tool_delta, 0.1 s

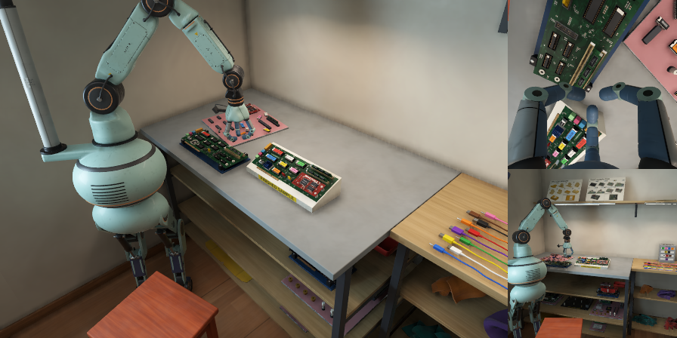R -102 715 1297, 0 100 0, 76 0 65, 24, tips 0 -20 132, 17 10 133, -17 10 133. Base. Camera 805, -3 55 83, 100 6 0

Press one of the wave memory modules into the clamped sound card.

R502497507500500500508t500496500i504502500m496502500 B500500500
